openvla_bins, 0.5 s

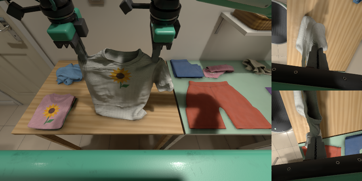R 66 -115 377, -1 51 86, 0 -86 51, 2. L -180 -120 379, 0 51 86, -1 -86 51, 2. Base. Head 0 53. Camera 593, 0 -60 -80

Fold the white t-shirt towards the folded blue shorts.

127 118 181 120 128 128 1 128 119 182 122 128 128 0 128 128 128 128 128
